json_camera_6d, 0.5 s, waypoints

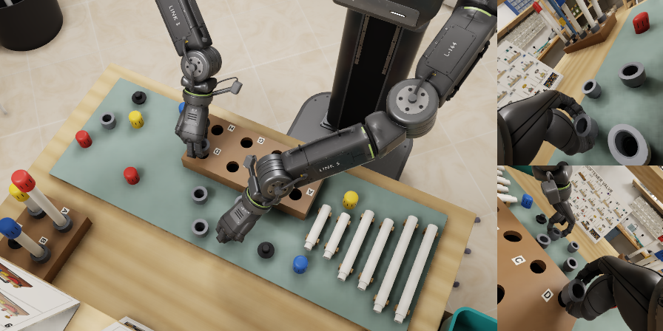R -109 -46 1217, 3 46 89, -29 85 -43, 30, tips 13 17 104, 20 60 106, 5 60 105, -8 35 47, -18 35 43. L -31 144 1180, 3 46 89, 82 -52 24, 31, tips 13 -17 104, 20 -61 105, 5 -60 105, -9 -35 47, -18 -36 42. Base. Camera 1155, -3 -46 -89
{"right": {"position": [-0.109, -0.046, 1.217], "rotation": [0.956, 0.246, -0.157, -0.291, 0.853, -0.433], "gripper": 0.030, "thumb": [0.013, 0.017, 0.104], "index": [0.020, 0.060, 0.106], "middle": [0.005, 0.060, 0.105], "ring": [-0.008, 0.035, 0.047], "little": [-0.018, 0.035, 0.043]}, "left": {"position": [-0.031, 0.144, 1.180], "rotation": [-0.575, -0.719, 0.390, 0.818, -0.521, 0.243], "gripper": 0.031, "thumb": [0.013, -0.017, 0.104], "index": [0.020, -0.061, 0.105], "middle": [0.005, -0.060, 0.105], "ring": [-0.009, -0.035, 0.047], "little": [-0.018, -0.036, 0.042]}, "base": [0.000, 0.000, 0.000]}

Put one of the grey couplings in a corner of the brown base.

{"right": {"position": [-0.110, -0.041, 1.224], "rotation": [0.957, 0.244, -0.158, -0.289, 0.852, -0.435], "gripper": 0.016, "thumb": [0.014, 0.036, 0.100], "index": [0.019, 0.051, 0.104], "middle": [0.005, 0.051, 0.102], "ring": [-0.009, 0.036, 0.047], "little": [-0.018, 0.034, 0.044]}, "left": {"position": [-0.031, 0.143, 1.180], "rotation": [-0.575, -0.719, 0.390, 0.818, -0.521, 0.243], "gripper": 0.016, "thumb": [0.014, -0.032, 0.101], "index": [0.019, -0.052, 0.104], "middle": [0.005, -0.052, 0.103], "ring": [-0.008, -0.034, 0.048], "little": [-0.018, -0.036, 0.042]}, "base": [0.000, 0.000, -0.001]}
